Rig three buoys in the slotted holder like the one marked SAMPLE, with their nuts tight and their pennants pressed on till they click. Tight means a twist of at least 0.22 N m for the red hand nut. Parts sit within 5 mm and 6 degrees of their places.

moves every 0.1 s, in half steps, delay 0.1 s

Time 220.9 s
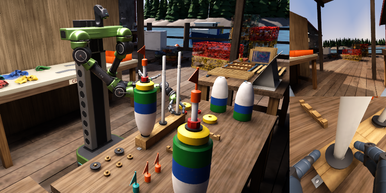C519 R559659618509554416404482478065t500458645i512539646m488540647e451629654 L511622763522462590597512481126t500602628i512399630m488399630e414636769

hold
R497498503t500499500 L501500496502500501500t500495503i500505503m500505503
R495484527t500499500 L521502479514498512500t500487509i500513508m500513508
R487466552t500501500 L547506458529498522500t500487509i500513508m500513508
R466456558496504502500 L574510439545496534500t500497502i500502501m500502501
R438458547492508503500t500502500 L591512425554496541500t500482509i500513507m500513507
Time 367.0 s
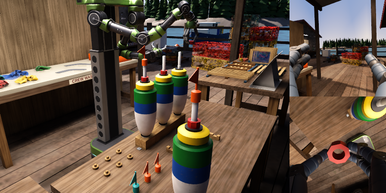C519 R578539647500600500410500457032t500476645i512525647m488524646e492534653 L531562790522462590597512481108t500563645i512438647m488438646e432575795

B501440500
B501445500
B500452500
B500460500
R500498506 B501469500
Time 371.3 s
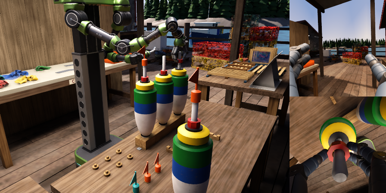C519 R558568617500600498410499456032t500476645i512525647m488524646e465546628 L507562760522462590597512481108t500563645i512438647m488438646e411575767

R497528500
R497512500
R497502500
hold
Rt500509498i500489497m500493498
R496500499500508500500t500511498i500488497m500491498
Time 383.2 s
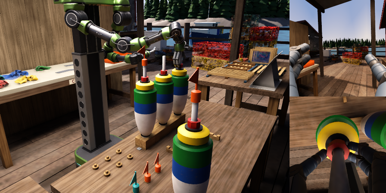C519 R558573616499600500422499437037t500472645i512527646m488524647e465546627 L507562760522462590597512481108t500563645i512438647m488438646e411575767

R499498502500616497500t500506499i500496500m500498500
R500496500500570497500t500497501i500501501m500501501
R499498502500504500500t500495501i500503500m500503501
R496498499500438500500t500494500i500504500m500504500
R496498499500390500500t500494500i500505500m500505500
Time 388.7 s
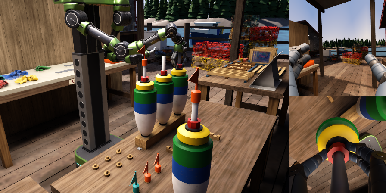C519 R558573616499600500401499484032t500475645i512523646m488526647e463551630 L507562760522462590597512481108t500563645i512438647m488438646e411575767

R499496502500470500500t500497500i500502500m500502500
R497498500499412502500t500496500i500504500m500503500
R496498499500374500500t500496500i500505500m500504500
R494498500501362498500t500495500i500506500m500504500
R497496500501360498500
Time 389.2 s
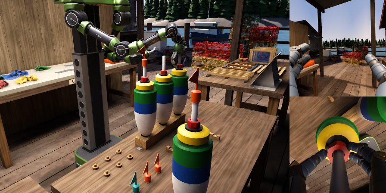C519 R558573616499600499418499443041t500470645i512527646m488529647e465544626 L507562760522462590597512481108t500563645i512438647m488438646e411575767

R497496503501366498500t500503500i500497500m500495499
R497496503503406500500t500511500i500489500m500488499
R496496502503458500500t500504499i500497499m500496499
R496498499501528498500t500501500i500499500m500498500
R497500497500586500500t500504499i500497499m500498499
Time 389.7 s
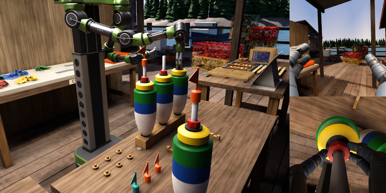C519 R558573617500600500476500403035t500473645i512526646m488525646e471531623 L507562760522462590597512481108t500563645i512438647m488438646e411575767

R496500499500622500500t500511497i500491498m500492498
R497498500500636500500t500516495i500488497m500488497
R497498500500638497500m500487497
R499498502500636497500t500512497i500492498m500489497
R499496502500600497500t500504499i500497499m500496499
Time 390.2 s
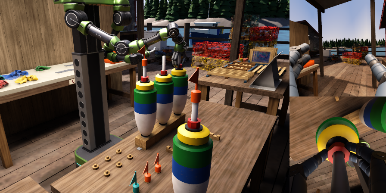C519 R558573616499600500407499464031t500475644i512523646m488525646e463549629 L507562760522462590597512481108t500563645i512438647m488438646e411575767

R499496502500548497500t500499500i500501500m500501500
R497496500498476499500t500498500i500502500m500502500
R496498499499416502500t500497500i500504500m500503500
R496498499500378500500t500496500i500505500m500504500
R497498500501362498500m500504500
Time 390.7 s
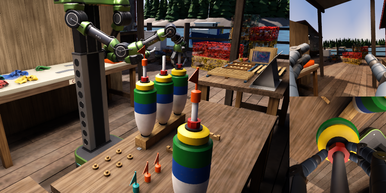C519 R558573616499600499407499464037t500472645i512526646m488528646e464547627 L507562760522462590597512481108t500563645i512438647m488438646e411575767

R497498500501360498500
R497496503501362498500t500501500i500498500m500498500
R496496502503400500500t500510500i500491500m500489500
R496496502503452500500t500502500i500499500m500498500
R497498500501524498500t500500501i500500501m500499500
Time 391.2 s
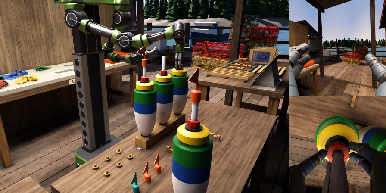C519 R558573617500600500476500403035t500474645i512525646m488526647e471529622 L507562760522462590597512481108t500563645i512438647m488438646e411575767

R496498499500582500500t500502500i500498500m500498500
R496500499500620500500t500509498i500493499m500492499
R497498500500634500500t500515495i500489497m500488497
R497498500500638497500t500515495i500489497m500487496
R499498502500638497500t500515495i500490497m500486496
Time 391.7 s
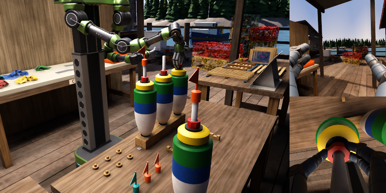C519 R558573616499600500418499443032t500475645i512523646m488525647e464547627 L507562760522462590597512481108t500563645i512438647m488438646e411575767

R499498502500604497500t500514496
R499496502500558497500
hold
Rt500510498i500494499m500490498
Rm500490497
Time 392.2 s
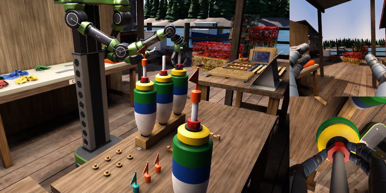C519 R558574617500600500400500497031t500475645i512523646m488525647e462551631 L507562760522462590597512481108t500563645i512438647m488438646e411575767

hold
Rt500510497
Rt500507498i500496499m500493498
R497498500500498500500t500502500i500499500m500498500
R496498499500482500500t500499500i500501500m500501500
R496498499500440500500t500498500i500503500m500503500
R496498499500396500500t500497500i500504500m500504500
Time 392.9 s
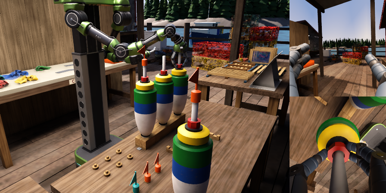C519 R558573617500600500401500490034t500474646i512524647m488526647e463550630 L507562760522462590597512481108t500563645i512438647m488438646e411575767

R497498500500370500500t500495500i500506500m500505500
R497498500501362498500t500494500i500505500m500504500
R497498500501360498500t500496500i500504500
R496496502501376498500t500507500i500495500m500493500
R497494503503420500500t500507500i500496500m500495500
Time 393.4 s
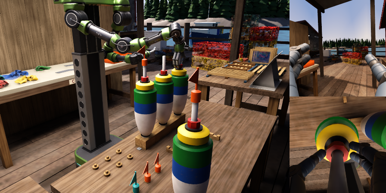C519 R558574616500600499455499411046t500468646i512530647m488531647e470534623 L507562760522462590597512481108t500563645i512438647m488438646e411575767

R497496503503480500500t500505499i500495499m500496499
R497498500500548500500t500504500i500496500m500496500
R497500497498598499500t500501500i500499500m500495500
R496500499500628500500t500500501
R496500499501638498500m500498500
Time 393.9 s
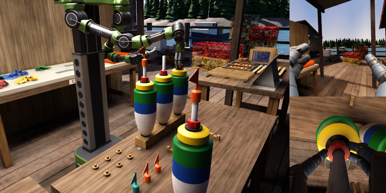C519 R558573617499600499443499418035t500474646i512526647m488524647e467542625 L507562760522462590597512481108t500563645i512438647m488438646e411575768

R497500500501640498500t500507498i500495499m500497499
R500498500500628497500m500497499
R500498500500584497500t500502500i500499500m500499500
R499498502498528499500t500498500i500501500m500501500
R496498502500456500500t500496500i500503500m500503500
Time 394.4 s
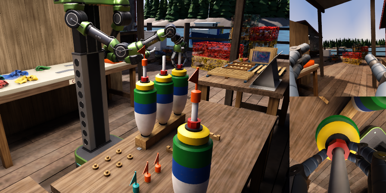C519 R558574616500600500400500494035t500473646i512527647m488523647e462551631 L507562760522462590597512481108t500563645i512438647m488438646e411575767

R494498500499402502500t500496500i500504500m500504500
R496498499500370500500t500495500i500505500m500506500
R497498500501362498500i500503500m500506500
R497496500501360498500
R496496502501372498500t500507500i500494500m500494500
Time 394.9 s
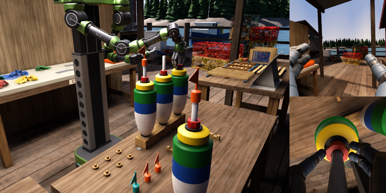C519 R558574617499600499435499424046t500468646i512531647m488530647e468539624 L507562760522462590597512481108t500563645i512438647m488438646e411575767

R497496503503414500500t500512500i500488500m500490500
R496496502503472500500t500504499i500497499m500497499
R497498500501542498500t500508497i500493498m500494498
R497500497500594500500t500513495i500490497m500490497
R496500499500626500500t500515495i500488497m500488497
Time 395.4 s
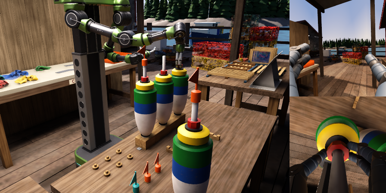C519 R558574617500600500461500408033t500475645i512526646m488524646e469537623 L507562760522462590597512481108t500563645i512438647m488438646e411575768

R497498500501636498500i500488497
R497498500500640497500t500509498i500491498m500494499
R499498502500632497500t500507498i500493498m500495499
R499498502500590497500t500502500i500497500m500498500
R499498502498534499500t500499500i500501500m500501500
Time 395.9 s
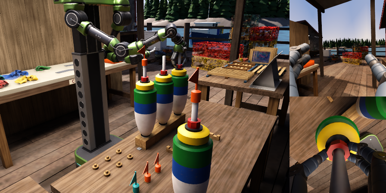C519 R558574616500600500401500486032t500475645i512525646m488523646e462551631 L507562760522462590597512481108t500563645i512438647m488438646e411575767

R497498500500462500500t500498500i500502500m500502500
R496498499500406500500t500497500i500504500m500503500
R496498499500372500500t500496500i500504500m500504500
R497498500500362500500t500495500i500504500m500507500
R497498500501360498500t500495500i500502500
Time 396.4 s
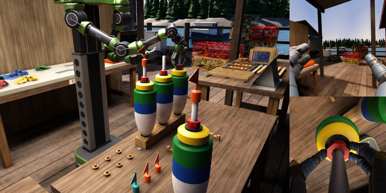C519 R558574616499600499419499442040t500471645i512530647m488526646e466544626 L507562760522462590597512481108t500563645i512438647m488438646e411575767

R496498502503368500500t500504500i500495500m500496500
R496496502503410500500t500511500i500488500m500490500
R497496503503464500500t500502500i500498500m500498500
R497498500501536498500t500505499i500496499m500496499
R496498499500590500500t500510496i500494497m500492497
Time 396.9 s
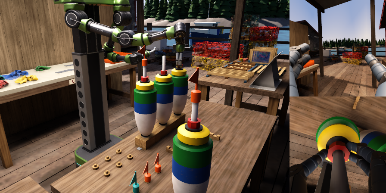C519 R558574617500600500475500403036t500473646i512525647m488526647e471531623 L507562760522462590597512481108t500563645i512438647m488438646e411575767

R496500499500624500500t500514496i500490497m500489497
R497498500501636498500t500512496
R497498500500638497500t500513497i500490498m500487497
R497498500500634497500
R499498502500596497500
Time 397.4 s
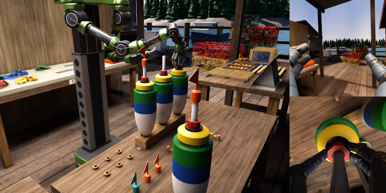C519 R558574616499600500406499465032t500475644i512523646m488525646e463550629 L507562760522462590597512481108t500563645i512438647m488438646e411575767

R499498502500550497500t500513496
hold
hold
R497498500500500500500
R497498500
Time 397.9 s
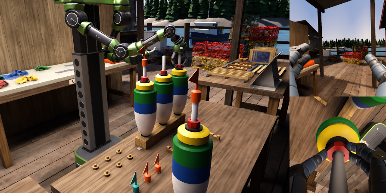C519 R558574616500600500400500497032t500475645i512523646m488525646e462551631 L507562760522462590597512481108t500563645i512438647m488438646e411575767

hold
Rt500511497i500493498m500490498
R496498499500498500500t500504499i500497499m500496499
R496498499500492500500t500499500i500501500m500501500
R496498499500454500500t500498500i500502500m500502500
R496498502500408500500t500497500i500503500m500503500
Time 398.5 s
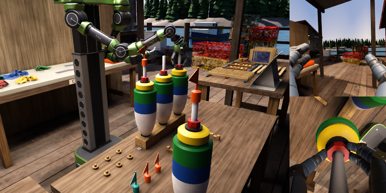C519 R558574617500600500401500488035t500473645i512524646m488526647e462551630 L507562760522462590597512481108t500563645i512438647m488438646e411575767

R497498500500376500500t500496500i500504500m500504500
R497498500500364500500t500495500i500506500m500504500
R497498500501360498500
R496498502503364500500t500503500i500497500m500496500
R496498502503406500500t500511500i500489500m500489500
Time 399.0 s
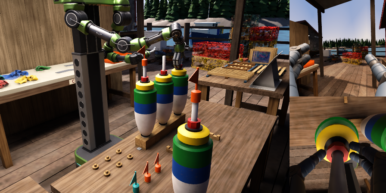C519 R558574617499600499459499409044t500468645i512530646m488530647e469535623 L507562760522462590597512481108t500563645i512438647m488438646e411575767

R496498502501460498500t500503500i500497500m500497500
R497500500501530498500t500501500i500499500m500498500
R498500499500584500500t500503499i500497499m500497499
R497500497500620500500t500510498i500492498m500492498
R497498500500636500500t500516495i500488497m500488496
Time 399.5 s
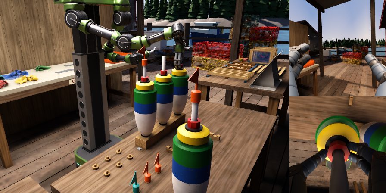C519 R558574616499600500440499420034t500473645i512525646m488524647e467540624 L507562760522462590597512481108t500563645i512438647m488438646e411575768

R497500500500640497500t500516495i500488497m500488497
R499498502500638497500t500513496i500490497m500490497
R499498502500600497500t500505499i500496499m500496499
R500498500500548497500t500499500i500501500m500501500
R498498499498476499500t500497500i500502500m500502500
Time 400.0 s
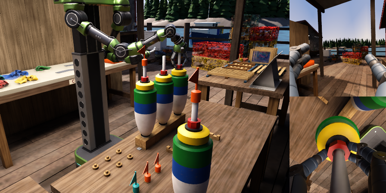C519 R558574617500600501400500494034t500474645i512526646m488524647e462551631 L507562760522462590597512481108t500563645i512438647m488438646e411575767

R496498499500416500500t500496500i500503500m500503500
R496500499500378500500t500496500i500504500m500504500
R497500500501362498500t500496500i500504500m500506500
R497498500501360498500
R497498503501362498500t500502500i500497500m500497500
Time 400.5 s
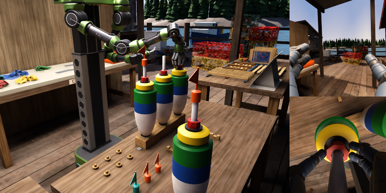C519 R558574616499600499439499421045t500468645i512530647m488530647e467541624 L507562760522462590597512481108t500563645i512438647m488438646e411575767

R496498502503400500500t500511500i500489500m500489500
R497498503503452500500t500503500i500498500m500497500
R497500500501524498500i500499500m500499500
R497500500500582500500t500503499i500497499m500496499
R496500499500620500500t500510498i500491498m500491498
